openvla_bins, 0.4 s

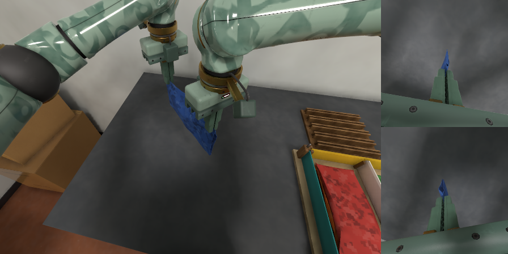R 48 -4 378, 0 62 78, -85 41 -33, 2. L -66 -145 491, 0 62 78, 85 -41 33, 2. Base. Head 0 52. Camera 518, 0 -62 -79

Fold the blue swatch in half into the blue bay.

128 128 128 128 128 128 3 128 128 128 128 128 128 0 127 108 117 128 128
